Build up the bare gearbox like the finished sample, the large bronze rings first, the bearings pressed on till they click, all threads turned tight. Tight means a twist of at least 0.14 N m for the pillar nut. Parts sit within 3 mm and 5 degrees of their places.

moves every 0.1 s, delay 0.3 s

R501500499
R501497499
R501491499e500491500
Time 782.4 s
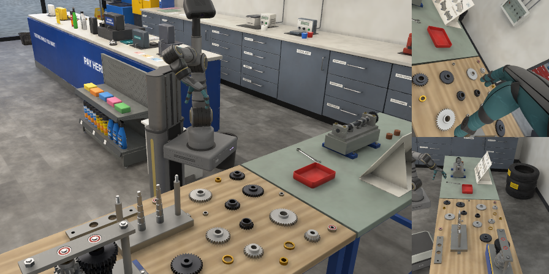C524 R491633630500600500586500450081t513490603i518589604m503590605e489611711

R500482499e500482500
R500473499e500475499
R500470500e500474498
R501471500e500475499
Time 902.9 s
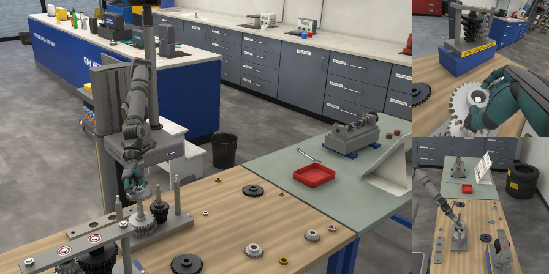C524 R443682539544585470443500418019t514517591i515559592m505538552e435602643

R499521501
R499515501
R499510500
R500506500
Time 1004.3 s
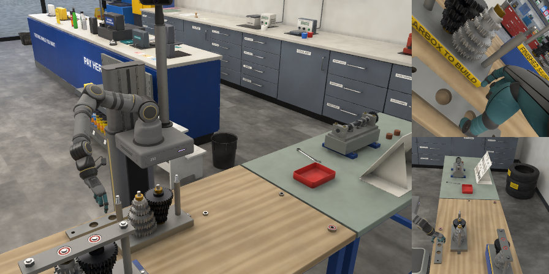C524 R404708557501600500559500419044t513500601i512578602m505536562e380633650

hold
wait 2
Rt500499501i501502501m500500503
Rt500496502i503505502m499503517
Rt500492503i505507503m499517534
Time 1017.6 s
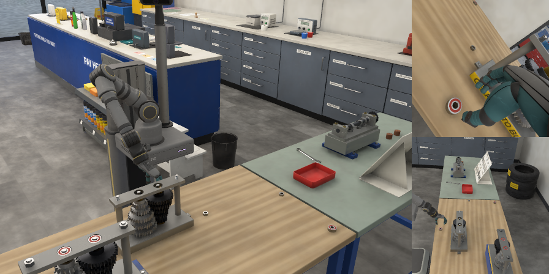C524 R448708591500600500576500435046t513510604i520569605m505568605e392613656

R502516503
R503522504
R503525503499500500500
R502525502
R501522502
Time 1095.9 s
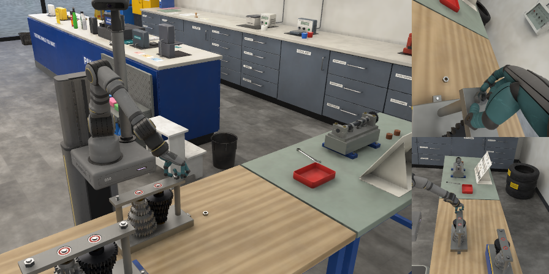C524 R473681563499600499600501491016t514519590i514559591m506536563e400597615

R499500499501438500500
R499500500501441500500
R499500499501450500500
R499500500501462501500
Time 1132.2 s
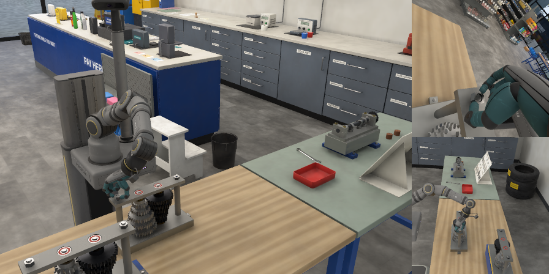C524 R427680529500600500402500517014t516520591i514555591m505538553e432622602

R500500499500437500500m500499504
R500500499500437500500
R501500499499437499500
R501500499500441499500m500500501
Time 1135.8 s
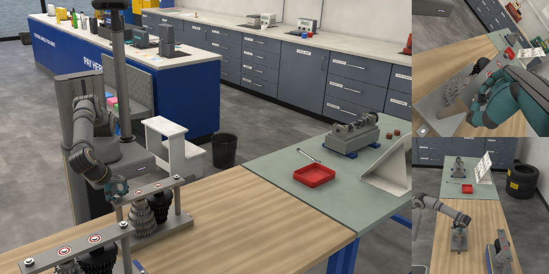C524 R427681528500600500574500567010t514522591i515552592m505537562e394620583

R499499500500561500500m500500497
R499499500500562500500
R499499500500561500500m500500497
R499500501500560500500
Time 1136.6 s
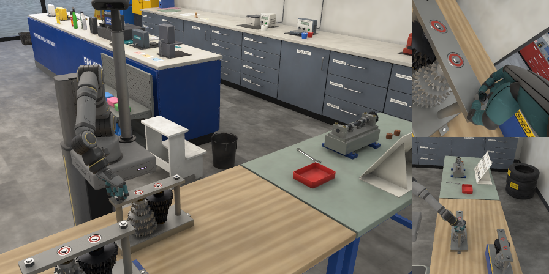C524 R427681528500600500582500442007t514525590i515552592m505537556e393599609

R499500501500538500500i501492497m500501498
R499500501500538501500
R498500501500539501500
R498500501499544502500
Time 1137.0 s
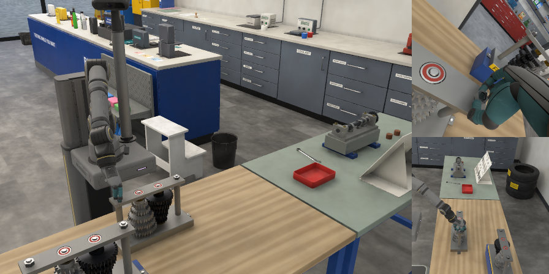C524 R427681528501600501534501406006t514526590i515553592m505537554e398596618

R498499501499551502500
R498499501500558502500
R499499501500561502500e552528490
R500499501500562502500t499503499
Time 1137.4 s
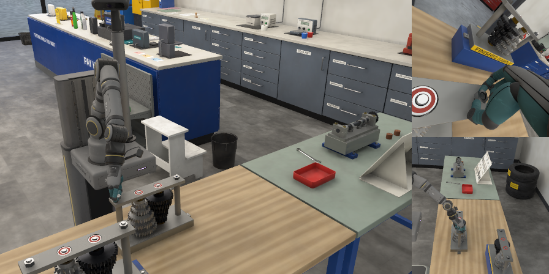C524 R427681528502600501486501401007t515526590i515553592m505538553e407597620

R500499502500562502500t499504498i501493497
R500500502500562501500
R500500501501561501500
R501500501501555500500
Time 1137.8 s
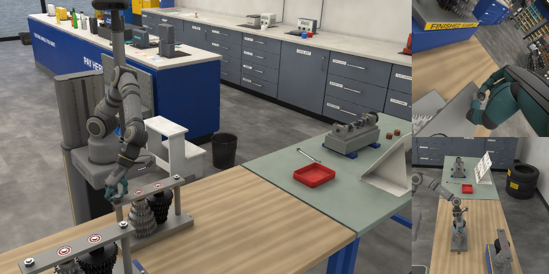C524 R427681528502600500423501436007t515525590i515552592m505538553e424606617

R501500501501546500500
R500500501501532500500t500502499i501497498
R500499501501517500500t501500500i500499500
R500498501t500499500i500501500
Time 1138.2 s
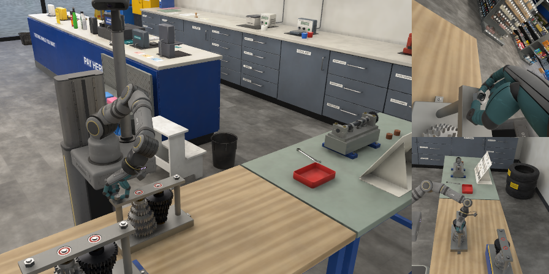C524 R427681528501600500400501506007t515525590i515551592m505538553e433621604

R500497501500501500500t500498500i500501500
R499497500500494500500t499497500i499502499
R499498500499482500500t499496500i499502499
R499499500499467500500t499495500i499507500m500499504
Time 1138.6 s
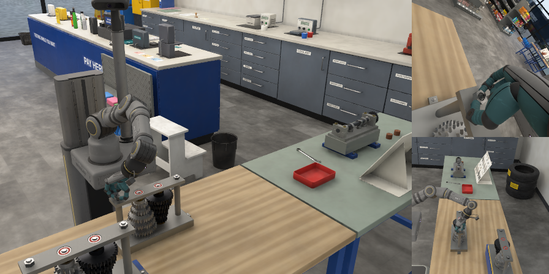C524 R427681528501600500406500535008t515524591i515552592m505538553e432627597

R500499500500453500500t499498500i499505500m500500505
R499499500500443500500m500500505
R499499500500439500500t500501500i500501500m500500505
R499500500499437500500m500500504
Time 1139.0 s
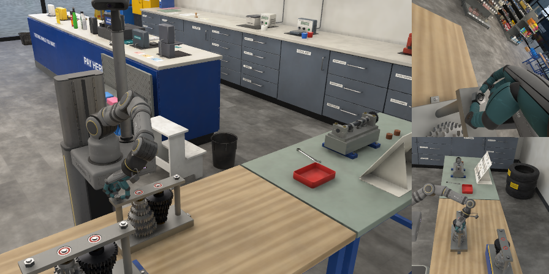C524 R427680528501600500401501516014t514520591i514556591m505538553e433622602

R500500500499438500500m500499504
R500501500499438500500
R500501500500438500500
R500500500500442500500
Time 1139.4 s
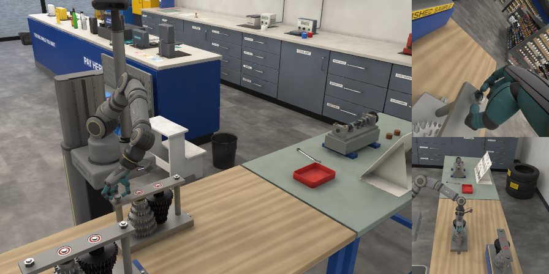C524 R427680528501600500415501447016t514519591i514559592m505537560e427608616

R500499499499449499500
R500499499499456499500
R499499499499460499500
R499498499500462499500
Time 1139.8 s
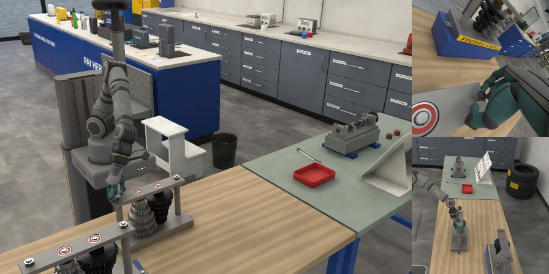C524 R427681529500600501476501403016t514519591i514559592m505536562e411598621

R499498498500462499500
R500498498500460499500
R501499498500453499500
R501499498500445498500
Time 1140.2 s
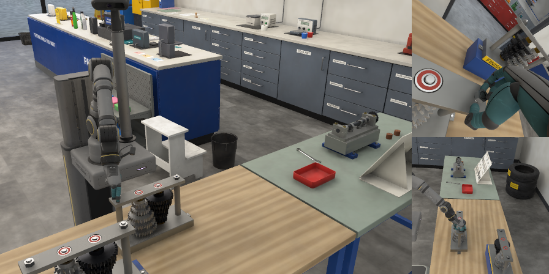C524 R427681529500600500528501404016t514519591i514559592m505536562e399596619

R501499498500440498500
R501499498500438498500
R500499499500438498500
R500500499501438499500
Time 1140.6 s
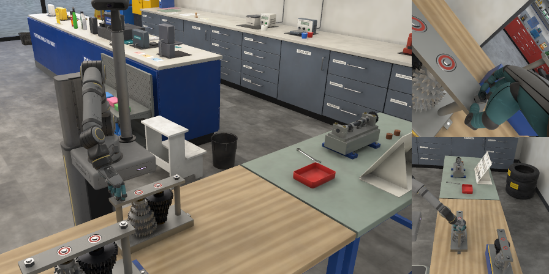C524 R427680529498600500575501434016t514519591i514559592m505536562e394598612

R499500500501438499500
R500500500501440499500
R499500500501449500500
R500500500501461500500
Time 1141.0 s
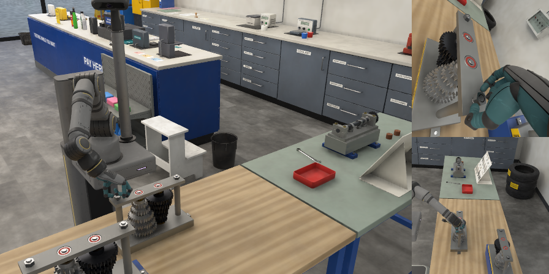C524 R427680528500600499600500505016t514519591i514559592m505536562e392606597

R500500500501477500500
hold
R500500500500498500500
hold
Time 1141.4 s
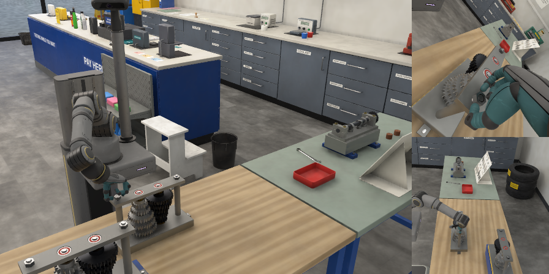C524 R427680528500600500576500565016t514519591i514559592m505536562e394619584

hold
R500501500t500503500i500497500
R499502500500499500500t501505500i501495500
R499502500
R500501500500500500500i500495500
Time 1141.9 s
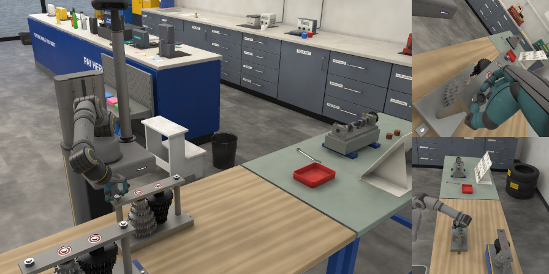C524 R427680528501600500570500571016t514519591i514559592m505536562e395621583

Rt500502500i500495500
R500500500500502500500t499498500i500495500
R500500500500512500500i500499499
R500500500500525500500t500501498i501498498m500500499
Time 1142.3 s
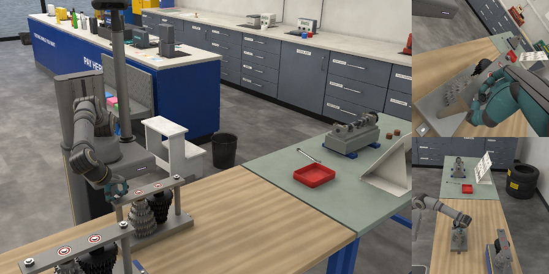C524 R427681528501600500569500572009t515524591i515555592m505536562e395622582

R499500500500541500500t500505498i501496497m500500497
R499499500500552500500i501495498
R499499500500559500500t501505498i501494498m500500497
R499499500501562500500t501505498m500500497
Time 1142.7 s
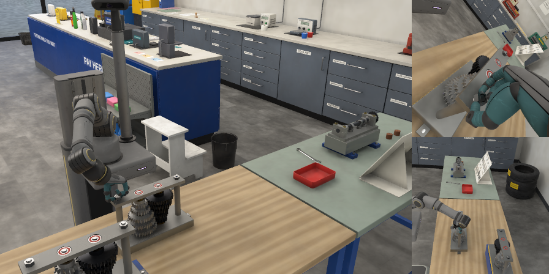C524 R427681528500600500578500562009t514522591i515552591m505536562e394619585

R499499500501562500500i501494498
R499499500500562500500m500500497
R499500501500562500500
R498500501500561501500
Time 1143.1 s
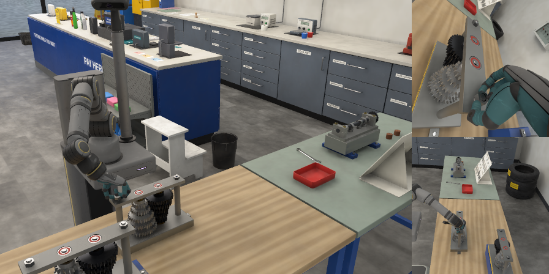C524 R427681528500600500600500498007t514525590i515552591m505536558e391606597

R498500501500554500500t501504499m500500498
R498500501499546500500
R499500501499540500500
R499500501500538500500t501503499m500501498
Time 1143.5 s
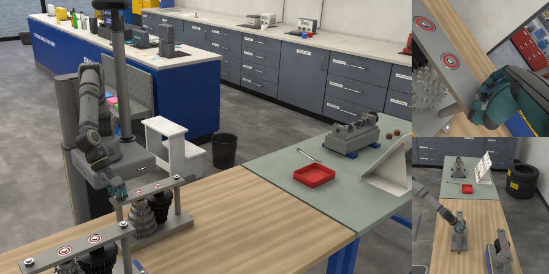C524 R427681528500600501570501429006t514526590i515553592m505536556e394597612

R499500501500538500500
R499500501500538501500
R498500501500543502500e538508507
R498500501500551502500
